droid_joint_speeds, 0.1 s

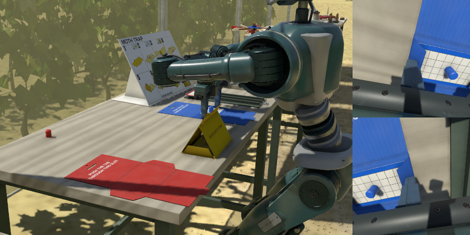R joints 79 56 -88 115 -98 86 -129, 401 -227 20, -1 0 -100, 14 -99 0, 0. L joints 80 5 -91 95 80 -89 97, 376 -63 19, -1 -1 -100, 14 -99 1, 0. Torso joints 313. Base. Camera -351 1338 503, 49 -81 -30, -85 -52 2

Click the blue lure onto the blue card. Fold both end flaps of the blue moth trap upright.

[0.11, 0.07, 0.08, 0.06, 0.12, 0.12, -0.03, 1.00, 0.10, 0.11, 0.11, 0.17, 0.10, -0.11, 0.04, 1.00, 0.001, 0.000, 0.000, 0.00]
